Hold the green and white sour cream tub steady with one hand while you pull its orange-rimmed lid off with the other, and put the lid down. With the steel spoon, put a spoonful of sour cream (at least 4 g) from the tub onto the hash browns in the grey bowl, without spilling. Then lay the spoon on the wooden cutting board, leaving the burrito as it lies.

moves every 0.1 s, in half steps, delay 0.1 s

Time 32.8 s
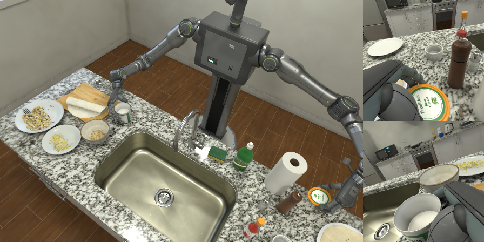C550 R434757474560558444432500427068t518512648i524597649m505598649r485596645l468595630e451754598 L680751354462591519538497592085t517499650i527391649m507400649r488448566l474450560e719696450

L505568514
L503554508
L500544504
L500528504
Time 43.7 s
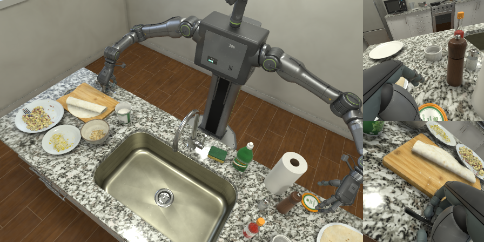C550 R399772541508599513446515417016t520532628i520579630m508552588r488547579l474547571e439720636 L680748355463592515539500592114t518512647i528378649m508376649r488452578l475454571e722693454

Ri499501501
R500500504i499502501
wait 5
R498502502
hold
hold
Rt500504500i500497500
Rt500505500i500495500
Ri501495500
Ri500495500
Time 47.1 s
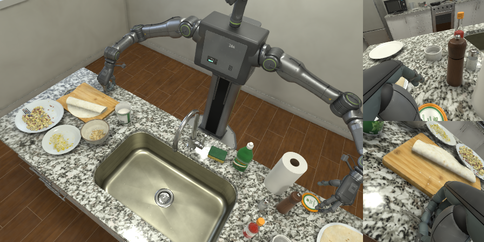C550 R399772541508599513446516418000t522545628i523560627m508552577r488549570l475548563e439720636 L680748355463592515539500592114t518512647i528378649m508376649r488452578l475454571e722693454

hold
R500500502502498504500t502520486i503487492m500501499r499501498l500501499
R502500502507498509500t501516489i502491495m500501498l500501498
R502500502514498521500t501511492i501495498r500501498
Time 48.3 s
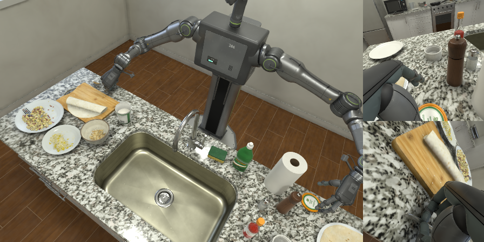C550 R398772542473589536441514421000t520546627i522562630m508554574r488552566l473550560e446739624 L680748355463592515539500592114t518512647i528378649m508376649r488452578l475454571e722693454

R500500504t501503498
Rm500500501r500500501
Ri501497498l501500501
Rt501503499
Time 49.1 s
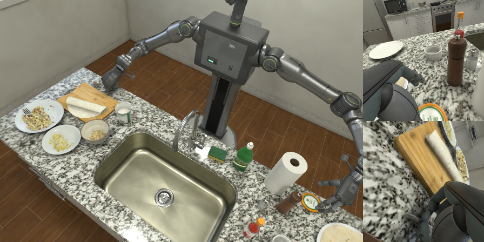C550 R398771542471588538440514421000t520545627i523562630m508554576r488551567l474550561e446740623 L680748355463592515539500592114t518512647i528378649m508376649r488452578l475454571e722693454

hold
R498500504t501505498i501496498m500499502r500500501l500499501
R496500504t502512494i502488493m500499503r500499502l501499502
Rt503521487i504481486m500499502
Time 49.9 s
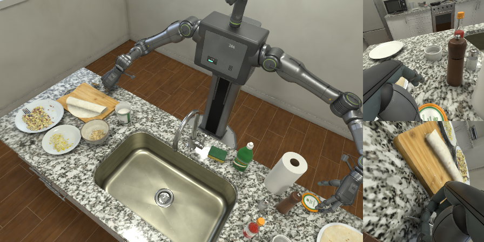C550 R397772542471588538440514421000t519547626i523560629m508553576r488550568l474549562e446740623 L680748355463592515539500592114t518512647i528378649m508376649r488452578l475454571e722693454

Rr500501499l500500499
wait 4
R500498502
R500496502
hold
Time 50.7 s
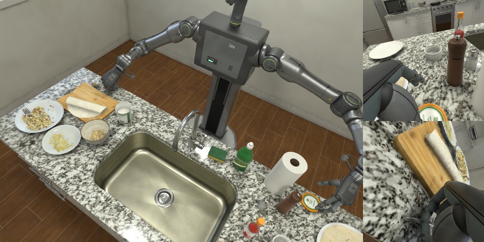C550 R397772542471588538440514421000t519547626i523560629m508553575r488551567l474550561e446740623 L680748355463592515539500592114t518512647i528378649m508376649r488452578l475454571e722693454

hold
hold
R500490504
R500480504
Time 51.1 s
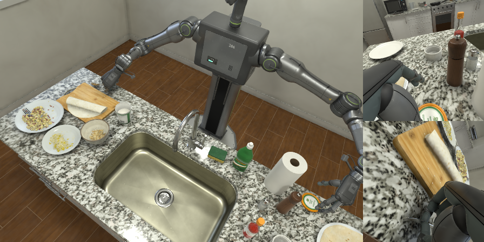C550 R397771542471588538440514421000t519547626i523560629m508553575r488551567l474550561e446740623 L680748355463592515539500592114t518512647i528378649m508376649r488452578l475454571e722693454

R500466504
R500456502t507523485
R500454502
R500458502
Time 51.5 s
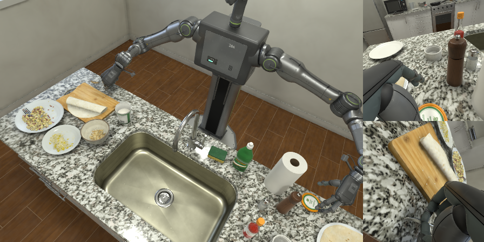C550 R398766542471588537440514421000t519547626i523560629m508553575r488551567l474550561e444737624 L680748355463592515539500592114t518512647i528378649m508376649r488452578l475454571e722693454

R500474502
hold
hold
hold
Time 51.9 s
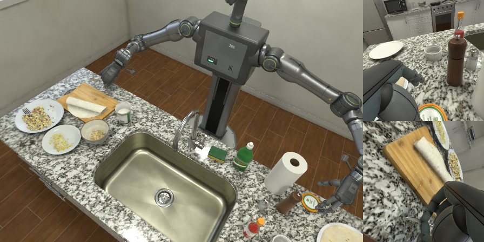C550 R398761542471588538440514421000t519547626i523560629m508553575r488551567l474550561e441732624 L680748355463592515539500592114t518512647i528378649m508376649r488452578l475454571e722693454

R502486498495506494500
R503470494489512489500
R505454487482520482500
R509444485480524476500
R510438481477528472500
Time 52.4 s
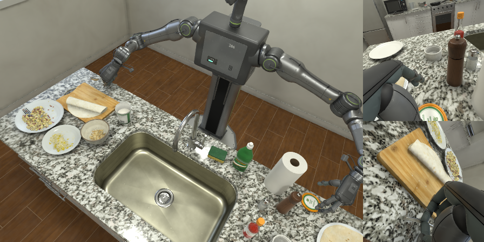C550 R398758541478591534436513424000t519547626i523560629m508553575r488551567l474550561e438728624 L680748355463592515539500592114t518512647i528378649m508376649r488452578l475454571e722693454

R510436481477530472500
R510438479477532472500
R512440477477534472500
R512444475479534470500
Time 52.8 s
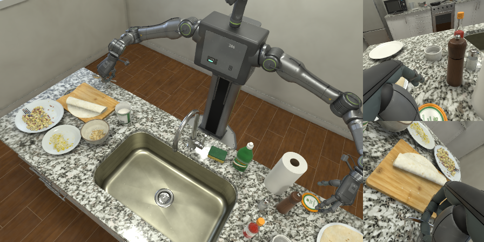C550 R401748536498597524426515434000t519547626i523560629m508553575r488551567l474550561e431716623 L680748355463592515539500592114t518512647i528378649m508376649r488452578l475454571e722693454

R509446471479534470500t507523486
R507450469479534472500
R505452465479534472500
R504456461479532472500
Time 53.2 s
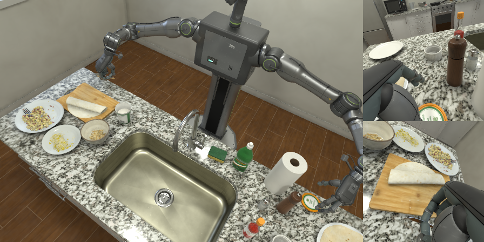C550 R404739531519598510417521448000t519547626i523560629m508553575r488551567l474550561e428708620 L680748355463592515539500592114t518512647i528378649m508376649r488452578l475454571e722693454

R504460457477532472500
R503462453477532472500
R503462449479532472500
R503462447479532470500
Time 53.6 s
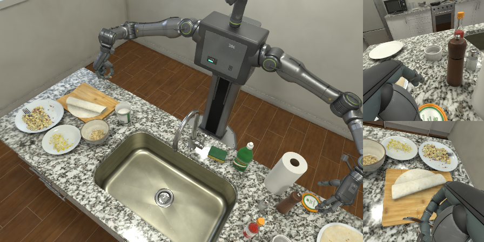C550 R405732522535593492413529461000t519547626i523560629m508553575r488551567l474550561e425706616 L680748355463592515539500592114t518512647i528378649m508376649r488452578l475454571e722693454

R503462445479532470500
R505458445479532470500
R509452447481532470500
R513444450481532470500t508524486i505478483
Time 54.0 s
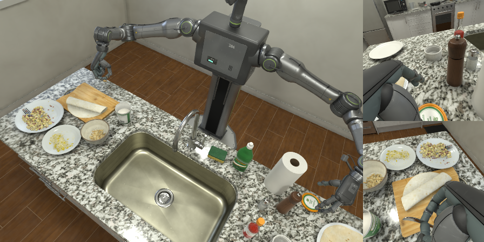C550 R406725512547584473413541474000t519547626i523560629m508553575r488551567l474550561e424706609 L680748355463592515539500592114t518512647i528378649m508376649r488452578l475454571e722693454

R518438454481532470500
R522438458483534470500
R522440458483534470500
R522450456483534470500
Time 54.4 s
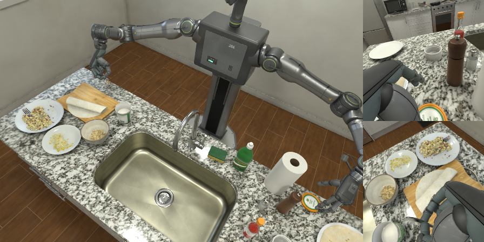C550 R409714502554571455417554485000t519547627i523560629m508553575r488551567l474550561e422704604 L680748355463592515539500592114t518512647i528378649m508376649r488452578l475454571e722693454

R517462452481534470500
R513480445481532470500
R508494435479532470500
R505510427479532470500
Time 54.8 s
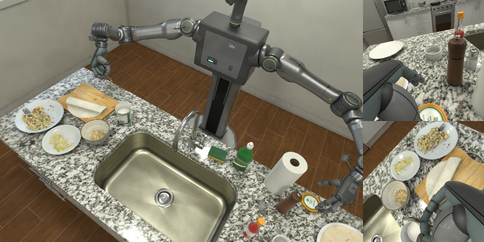C550 R413707492555555437426567495000t519547627i523560629m508553575r488551567l474550561e422705599 L680748355463592515539500592114t518512647i528378649m508376649r488452578l475454571e722693454

R502520419479532470500
R502528417479532470500
R500534418481530472500
R501532428484524475500
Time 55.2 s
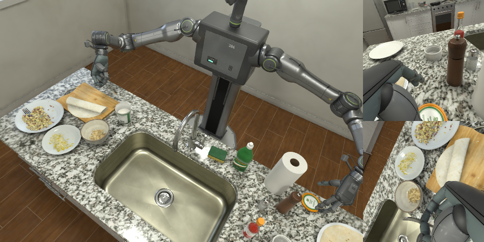C550 R413709478550537422439579499000t519547627i523560629m508553575r488551567l474550561e424715590 L680748355463592515539500592114t518512647i528378649m508376649r488452578l475454571e722693454

R501526444486518483500
R501516468493512489500
R501508488
hold
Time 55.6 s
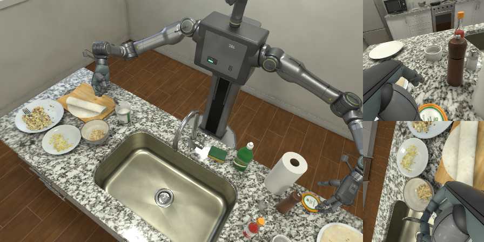C550 R413713466544525413449586498000t519547627i523560629m508553575r488551567l474550561e428723582 L680749355463592515539500592114t518512647i528378649m508376649r488452578l475454571e722693454

Rt509523486i506478482
hold
hold
R507520505498500504500
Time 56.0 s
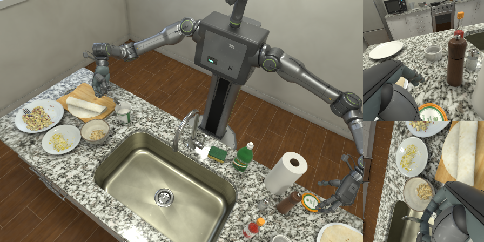C550 R413714466543524413449586499000t520547627i523560629m508553575r488551567l474550561e429724581 L680748355463592515539500592114t518512647i528378649m508376649r488452578l475454571e722693454

R513544509497500506500
R519564512497500508500
R521570512497500508500
R521566510497500506500
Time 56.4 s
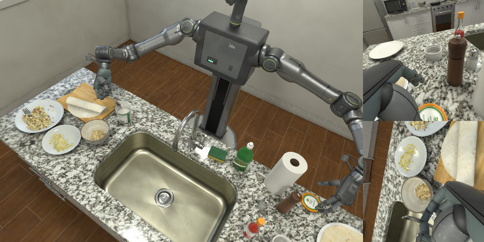C550 R414720467542524413447585498000t520547627i523560629m508553575r488551567l474550561e431728583 L680748355463592515539500592114t518512647i528378649m508376649r488452578l475454571e722693454

R521562510498500504500
R519554508
R515548509500500502500
R515544509
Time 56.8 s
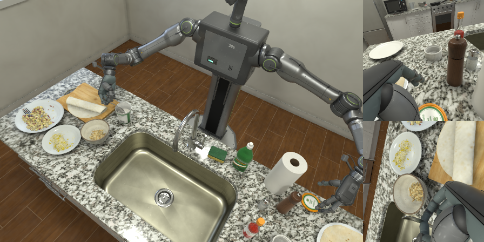C550 R418731468541525412444583497000t520547627i523560629m508553575r488551567l474550561e436737587 L680748355463592515539500592114t518512647i528378649m508376649r488452578l475454571e722693454

R513544509
R513542509
R513540507
R509528505
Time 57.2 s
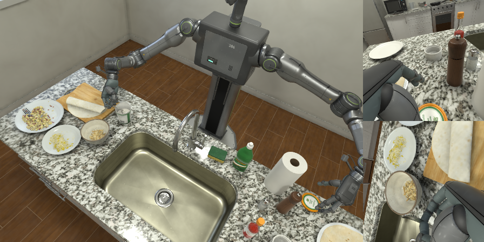C550 R420738469541525412444583497000t521547627i523560629m508553575r488551567l474550561e440742589 L680748355463592515539500592114t518512647i528378649m508376649r488452578l475454571e722693454

hold
hold
R500500504
hold
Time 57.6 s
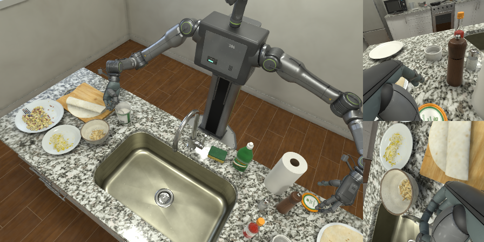C550 R422742469541525412444583497000t521547627i523560629m508553575r488551567l474550561e442745589 L680748355463592515539500592114t518512647i528378649m508376649r488452578l475454571e722693454

hold
hold
R482490498509500471500
R465482491518500442500
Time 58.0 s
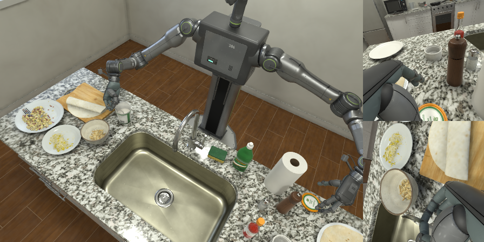C550 R422742469541525412444583497000t521547627i523560629m508553575r488551567l474550561e442745589 L680748355463592515539500592114t518512647i528378649m508376649r488452578l475454571e722693454

R455484488525500423500
R455494488526500419500
R461502492524500421500
R469506493523500425500
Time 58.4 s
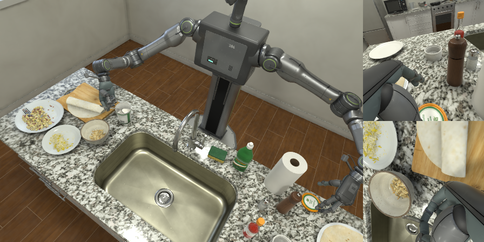C550 R416741467549518415478597508000t521547627i523560629m508553575r488551567l474550561e436736580 L680748355463592515539500592114t518512647i528378649m508376649r488452578l475454571e722693454

R475510494523500429500
R484500498520500438500
R490486499517500448500
R496482502511500465500
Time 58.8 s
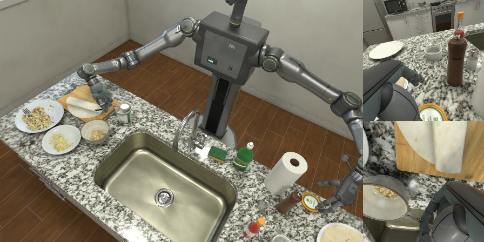C550 R411741466555507416520596521000t521547627i523560629m508553575r488551567l474550561e433729567 L680748355463592515539500592114t518512647i528378649m508376649r488452578l475454571e722693454

hold
hold
hold
hold
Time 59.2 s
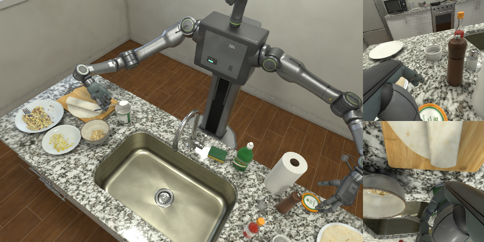C550 R411739465555502417535590525000t521547627i523560629m508553575r488551567l474550561e432725563 L680748355463592515539500592114t518512647i528378649m508376649r488452578l475454571e722693454

hold
Rt508523487i506478481
hold
hold
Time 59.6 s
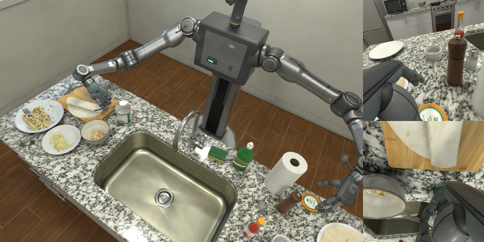C550 R411739465555502417535590525000t521547627i523560629m508553575r488551567l474550561e432725563 L680748355463592515539500592114t518512647i528378649m508376649r488452578l475454571e722693454

hold
hold
hold
hold
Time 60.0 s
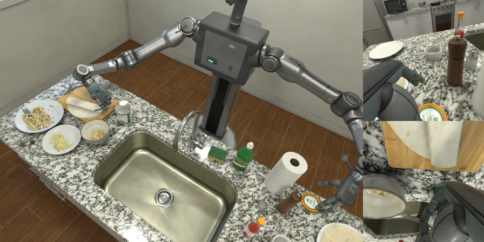C550 R411739465555502417535590525000t521547627i523560629m508553575r488551567l474550561e432725563 L680748355463592515539500592114t518512647i528378649m508376649r488452578l475454571e722693454

hold
hold
hold
hold
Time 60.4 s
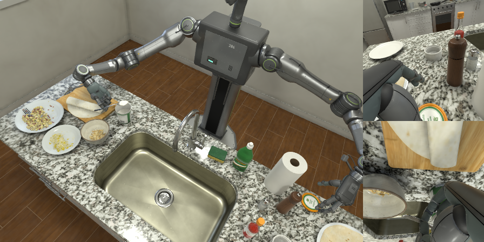C550 R411739465555502417535590525000t521547627i523560629m508553575r488551567l474550561e432725563 L680748355463592515539500592114t518512647i528378649m508376649r488452578l475454571e722693454

hold
R481484492500510500500
R458470482500520500500
R433462468500534500500
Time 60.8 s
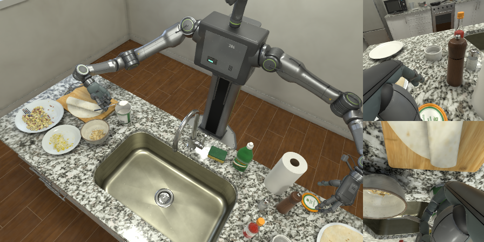C550 R410739465554502416535590525000t521547627i523560629m508553575r488551567l474550561e432725563 L680748355463592515539500592114t518512647i528378649m508376649r488452578l475454571e722693454

R418466464500542500500
R412480464500546500500
R411494469500548500500
R417510476500550498500
